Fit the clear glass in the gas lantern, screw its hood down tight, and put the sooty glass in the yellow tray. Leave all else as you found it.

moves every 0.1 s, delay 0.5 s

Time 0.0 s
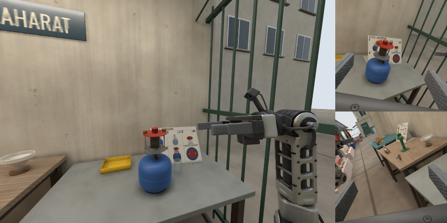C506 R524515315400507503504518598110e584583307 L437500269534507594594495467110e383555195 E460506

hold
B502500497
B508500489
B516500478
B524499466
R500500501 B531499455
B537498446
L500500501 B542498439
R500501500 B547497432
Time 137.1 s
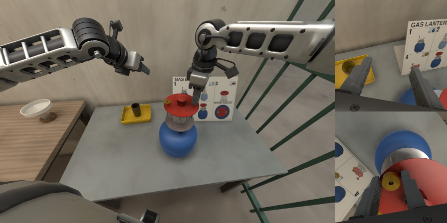C545 R529566333500600500461500408034e579508282 L474547360528566570593500462060e393526296 E517545

R500500500500439500500
R500500500500439500500
R500500500500440500500
R500500500500440500500
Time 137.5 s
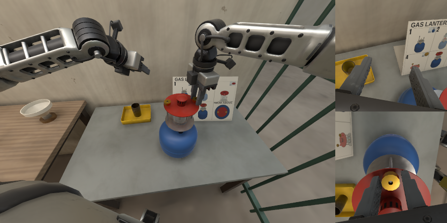C545 R529566333500600500553500415032e580511282 L474547360528566570593500462060e393526296 E517545

R500500500500440500500
R500500500500440500500
R500500500500440501500
R500500500500440501500
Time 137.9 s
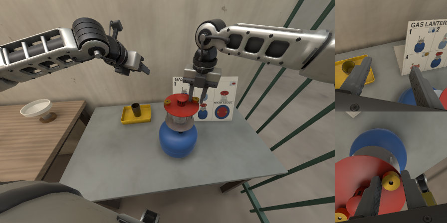C545 R529566333500600500597500477032e580513282 L474547360528566570593500462060e393526296 E517545

R500500500500439500500
R500500500500439500500
R500500500500440500500
R500501500500440500500
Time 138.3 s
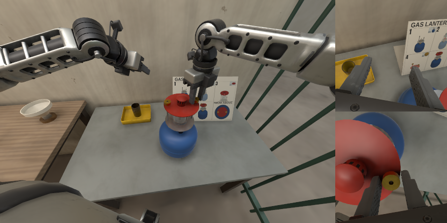C545 R529566333500600500572500570032e581515283 L474547360528566570593500462060e393526296 E517545

R500501500500440500500
R500500500500440500500
R500499500500440500500
R500500500500440500500
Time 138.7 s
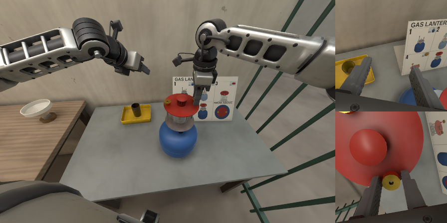C545 R529566333500600500491500600032e581516283 L474547360528566570593500462060e393526296 E517545

R500500500500439500500
R500500500500447500489
R500500500500489500500
R500501500500534500500
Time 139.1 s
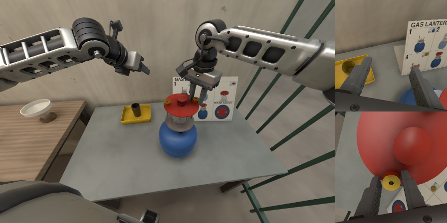C545 R529566333500600500423500564032e580517283 L474547360528566570593500462060e393526296 E517545

R500501500500556500500
R500501500500561500494
R500501500500561500500e499495500
R500501500500560500500
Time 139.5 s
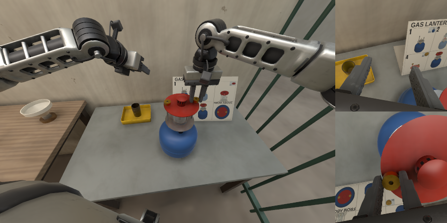C545 R529566333500600500400500498025e580518283 L474547360528566570593500462060e393526296 E517545

R500501500500560500500
R500501500500560500500
R500501500500561500500
R500501500500561500500
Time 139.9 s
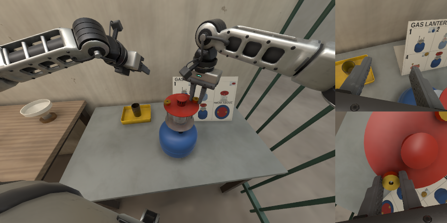C545 R529565333500600500433500575025e580517283 L474547360528566570593500462060e393526296 E517545

R500501500500560500500
R500501500500560500500
R500501500500560500500
R500501500500560500500
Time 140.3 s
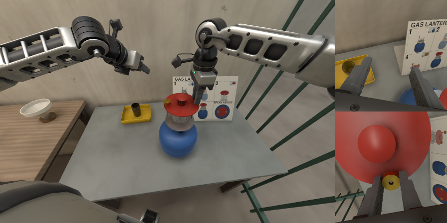C545 R529565333500600500505500600025e580516283 L474547360528566570593500462060e393526296 E517545

R500501500500561500500
R500501500500561500500
R500501500500560500500
R500501500500560500500e499492499
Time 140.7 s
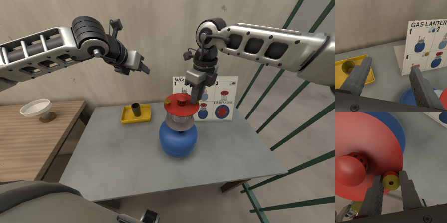C545 R529565333500600500587500549025e580514283 L474547360528566570593500462060e393526296 E517545

R500501500500560500500
R500501500500560500500
R500501500500560500500
R500501500500561500500
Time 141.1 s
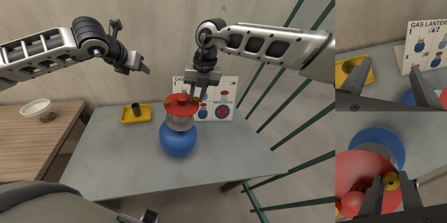C545 R529565333500600500596500473025e580513282 L474547360528566570593500462060e393526296 E517545

R500501500500561500500
R500501500500556500500
R500501500500535500500
R500501500500513500500
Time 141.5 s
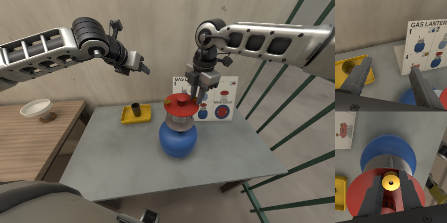C545 R529566333500600500540500408025e580510282 L474547360528566570593500462060e393526296 E517545

hold
hold
R500501500500475500510
R500501500500450500507
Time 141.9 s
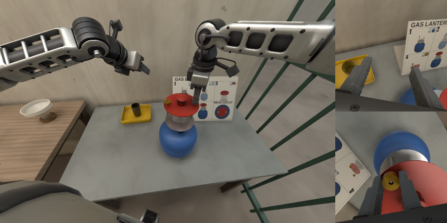C545 R529566333500600500457500410025e579508282 L474547360528566570593500462060e393526296 E517545

R500501500500440500500
R500499500500439500500
R500499500500440500500
R500500500500440500500
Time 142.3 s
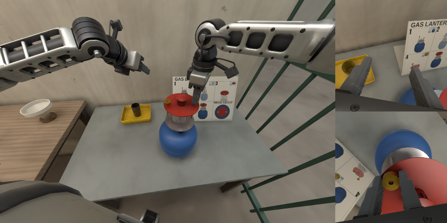C545 R529566333500600500467500406025e579508282 L474547360528566570593500462060e393526296 E517545

R500500500500440500500
R500500500500439500500
R500500500500440500500
R500500500500440500500
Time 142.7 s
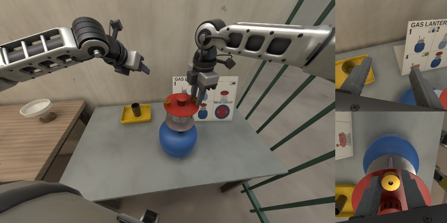C545 R529566333500600500553500415032e580511282 L474547360528566570593500462060e393526296 E517545

R500500500500440501500
R500500500500440501500
R500500500500440500500
R500500500500439500500
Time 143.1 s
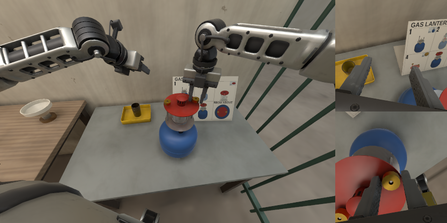C545 R529566333500600500599500488032e580513282 L474547360528566570593500462060e393526296 E517545

R500500500500439500500
R500500500500440500500
R500500500500440500500
R500500500500440500500
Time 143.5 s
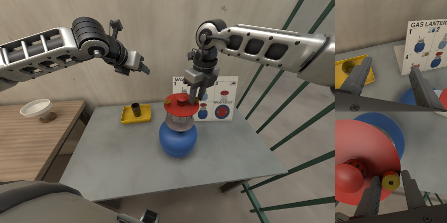C545 R529566333499600500579501561032e581515282 L474547360528566570593500462060e393526296 E517545

R500500500500440500500
R500500500500440500500
R500500500500439500500
R500500500500439500500
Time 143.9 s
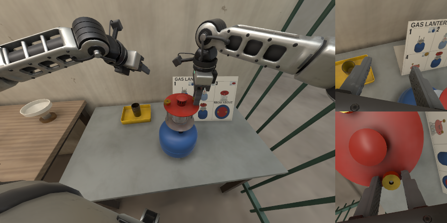C545 R529566333500600500502500600032e580516283 L474547360528566570593500462060e393526296 E517545

R500500500500440500500
R500500500500448500489
R500501500500489500500
R500501500500534500500
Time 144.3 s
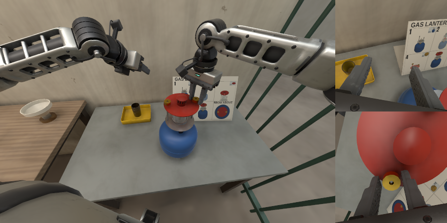C545 R529566333500600500423500564032e580517283 L474547360528566570593500462060e393526296 E517545

R500501500499556500500
R500501500499561500496
R500501500500561500500e501495499
R500501500500560500500
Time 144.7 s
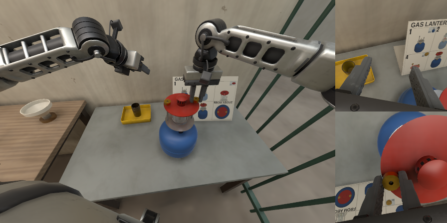C545 R529566333500600500400500498024e581518283 L474547360528566570593500462060e393526296 E517545

R500501500500560500500
R500501500500560500500
R500501500500560500500
R500501500500561500500
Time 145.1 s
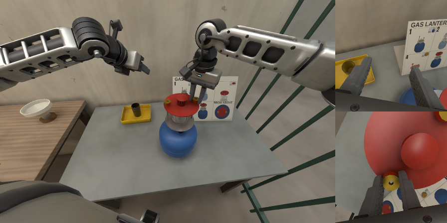C545 R529566333500600500426500567024e580518283 L474547360528566570593500462060e393526296 E517545

R500501500500561500500
R500501500500560500500
R500501500500560500500
R500501500499560500500
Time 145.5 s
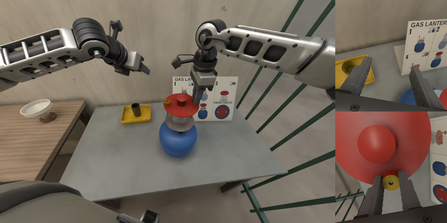C545 R529566333499600500516500599024e581516283 L474547360528566570593500462060e393526296 E517545

R500501500499560500500
R500501499500560500500e500494499
R500501499500561500500
R500501499500561500500
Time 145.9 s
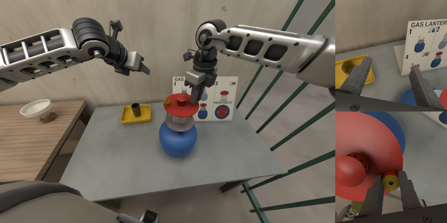C545 R529566333500600500581500559024e581515283 L474547360528566570593500462060e393526296 E517545

R500501500500560500500
R500501500500560500500
R500501500500560500500
R500501500500560500500
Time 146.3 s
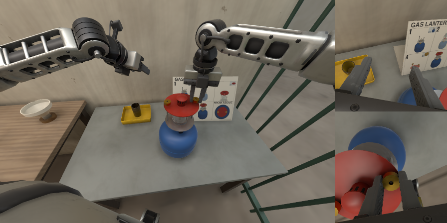C545 R529566333500600500597500474024e580513282 L474547360528566570593500462060e393526296 E517545

R500501500500560500500
R500501500500556500500
R500501500500536500500
hold
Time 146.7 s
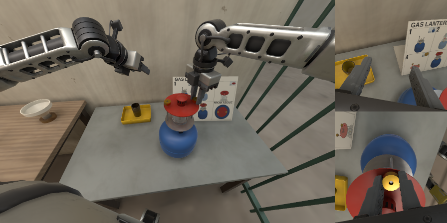C545 R529566333500600501530500404024e580511282 L474547360528566570593500462060e393526296 E517545

R500501500500502500500
hold
R500501500500496500510
R500501500500475500508
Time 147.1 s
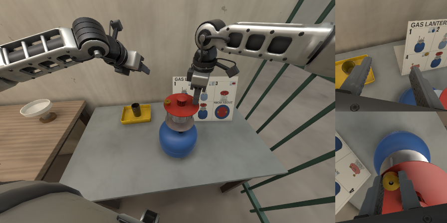C545 R529566333500600500457500410024e580509282 L474547360528566570593500462060e393526296 E517545

R500500500500452500500
R500499500500442500500
R500500500500440500500
R500500500500440500500
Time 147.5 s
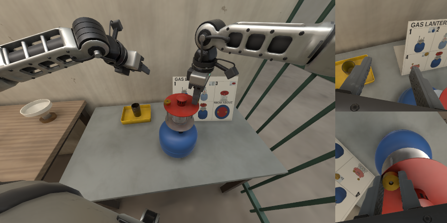C545 R529566333500600500457500410032e580509282 L474547360528566570593500462060e393526296 E517545

R500500500500440500500
R500500500500440500500
R500500500500440500500
R500500501500440500500
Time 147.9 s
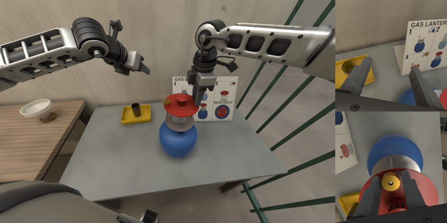C545 R529566333500600500533500405032e580511282 L474547360528566570593500462060e393526296 E517545

R500500500500439500500
R500500500500439500500
R500500500500440500500
R500500500500440500500
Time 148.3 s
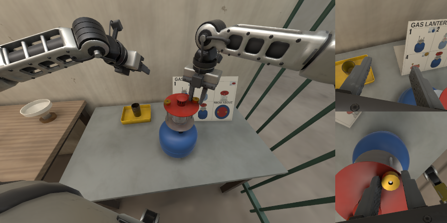C545 R529566333500600500594500466032e581513282 L474547360528566570593500462060e393526296 E517545

R499500500500440500500
R500500500500440500500
R500500500500440500500
R500500500500440500500
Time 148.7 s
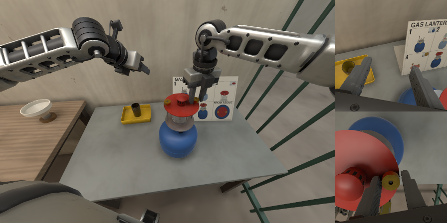C545 R529566333500600500585500552032e581515283 L474547360528566570593500462060e393526296 E517545

R500500500500440500500
R500500500499440500500
R500500500499440500500
R500500500500440500500
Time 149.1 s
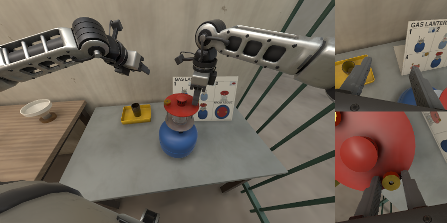C545 R529566333500600500524500597032e580516283 L474547360528566570593500462060e393526296 E517545

R500500500500440500500
R500500500500440500500
R500500500500440500500
R500500500500440500500
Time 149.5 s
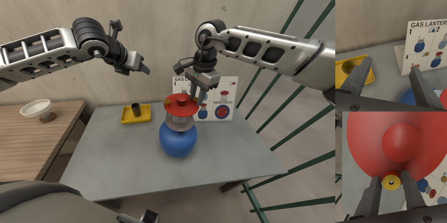C545 R529566333500600499440501580032e580517283 L474547360528566570593500462060e393526296 E517545

R500500500500447500487
R500500500500487500500
R500500500500530500500
R500500500500551500500
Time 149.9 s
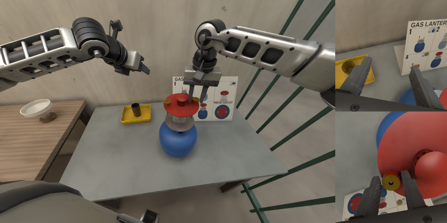C545 R529566333500600500400500493032e580519283 L474547360528566570593500462060e393526296 E517545

R500500500500555500491e499494500
R500500500500556500500
R500500500500556500500
R500500500500555500500
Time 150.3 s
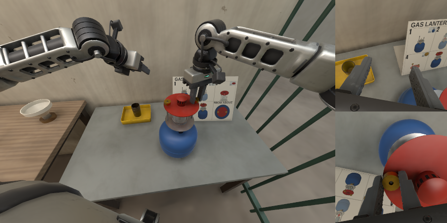C545 R529566333500600500407500462024e580519283 L474547360528566570593500462060e393526296 E517545

R500500500500555500500
R500500500500556500500
R500500500500556500500
R500500500500555500500
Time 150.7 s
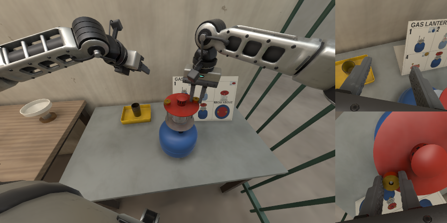C545 R529566333500600500414500550023e580517283 L474547360528566570593500462060e393526296 E517545

R501500500500555500500
R501500500500556500500
R500500500500556500500
R500500500500555500500
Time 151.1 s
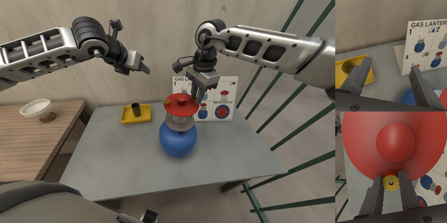C545 R529566333500600500478500598023e580516283 L474547360528566570593500462060e393526296 E517545

R500500500500555500500
R500500499500555500500
R500500499500555500500
R500500499500556500500
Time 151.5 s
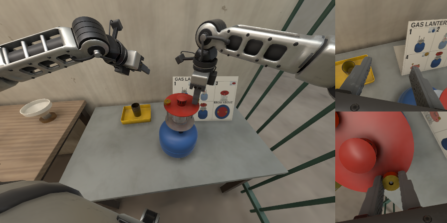C545 R529566333500600500557500582023e581515283 L474547360528566570593500462060e393526296 E517545

R500500499500556500500
R500500499500555500500
R500500499500551500500
R500500499500533500500
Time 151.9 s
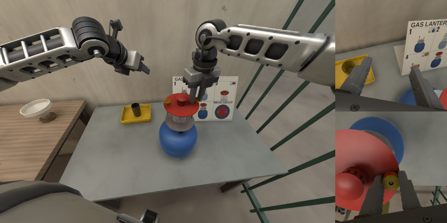C545 R529566333500600500599500516023e581514282 L474547360528566570593500462060e393526296 E517545

hold
hold
hold
R500500499500513500500
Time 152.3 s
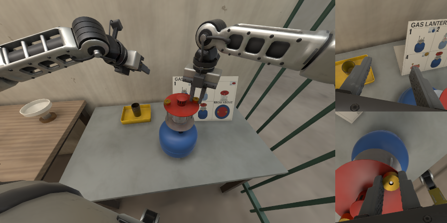C545 R529566333500600501585501447023e581513282 L474547360528566570593500462060e393526296 E517545

R500500499500525500500
R500500500500530500500
R500500500499531500500
R500500500500532500500
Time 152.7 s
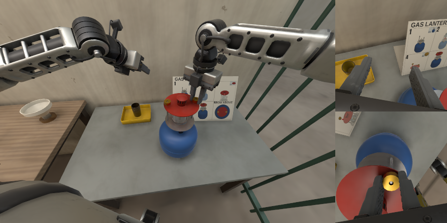C545 R529566333500600501573501432023e580512282 L474547360528566570593500462060e393526296 E517545

R500500500500533500500
R500500500500533500500e499494499
R500500500500532500500
R500500500500525500500
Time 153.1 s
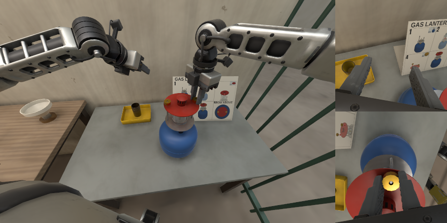C545 R529566333500600500541500409023e580512282 L474547360528566570593500462060e393526296 E517545

R501500500500516500500
R500500500500512500500
R500500500500512500500
R500500500500511500500
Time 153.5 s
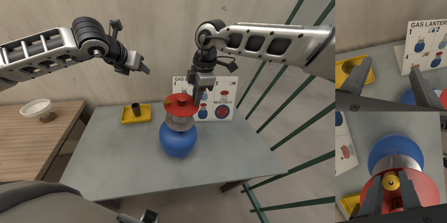C545 R529566333500600500497500400025e580510282 L474547360528566570593500462060e393526296 E517545

R500500500500512500500
R500500500500520500500
R500500500500525500500
R500500500500518500500
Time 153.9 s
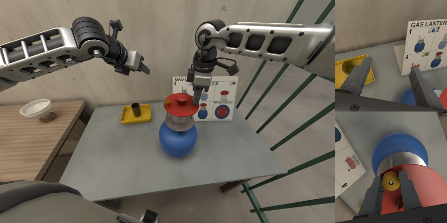C545 R529566333500600500477500403025e580509282 L474547360528566570593500462060e393526296 E517545

hold
hold
hold
R500500500500500500513
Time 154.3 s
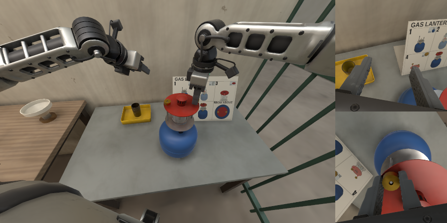C545 R529566333500600500456500410024e579509282 L474547360528566570593500462060e393526296 E517545

hold
hold
hold
R500495500
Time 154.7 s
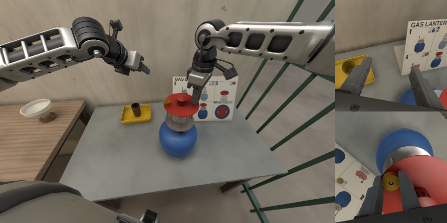C545 R529566333500600500447500415023e579508282 L474547360528566570593500462060e393526296 E517545

R500486500
R502476499
R505469498501500500500
R510471497506496501507
R516482495513489501500
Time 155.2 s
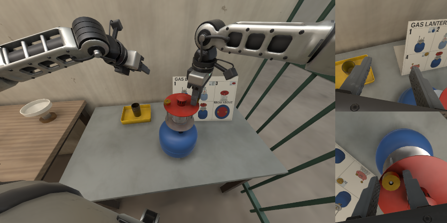C545 R529565333500600500447500415036e579508282 L474547360528566570593500462060e393526296 E517545

R521491494519484500507
R525494493521483499500
R527495491522483498507
R528496491522483497500
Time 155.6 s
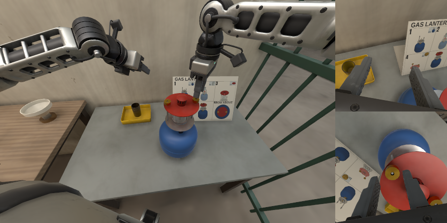C545 R531554332500600504449503414043e582502279 L474547360528566570593500462060e393526296 E517545

R528496491522484496503
R528495491523485494500
R527495491522486493500
R524495491519488493500
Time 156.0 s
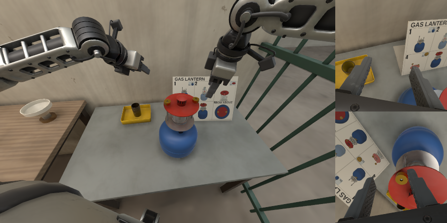C545 R541551329497594533471531410057e600501267 L474547360528566570593500462060e393526296 E517545

R519496493515491494500
R513497495511494496500e513506476
R508499497507497497500
R503499499
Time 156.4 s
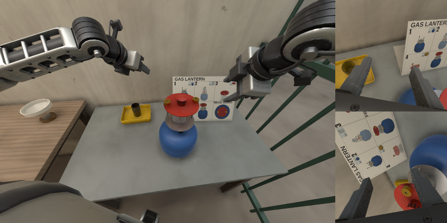C545 R553548325493578562495562422060e616505250 L474547360528566570593500462060e393526296 E517545

hold
hold
hold
hold
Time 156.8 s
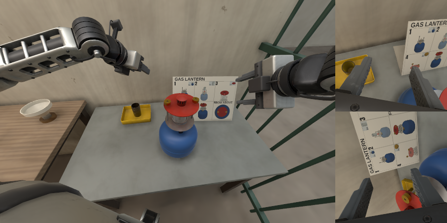C545 R559547323491567574506574433060e622509241 L474547360528566570593500462060e393526296 E517545

hold
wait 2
R500500500500499500500
hold
hold
